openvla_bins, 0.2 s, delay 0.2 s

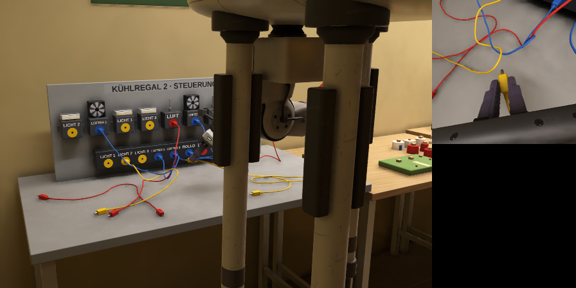R -75 45 1453, -63 70 33, 25 -22 94, 14. Base. Camera 508, 0 -97 -24

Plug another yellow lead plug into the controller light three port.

95 123 138 129 166 137 0 128 128 128
